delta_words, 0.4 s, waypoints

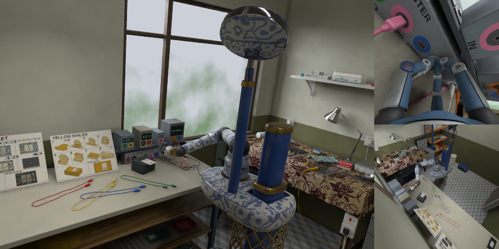R -119 773 1988, -53 38 76, 61 -45 65, 1, tips 0 -12 146, 5 -1 145, -5 5 146. Base. Camera 818, 2 26 97, 100 -9 0

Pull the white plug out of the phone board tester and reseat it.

R right 5 up 8 near 6 close 1t500510494i487496491m512491491 B500500500
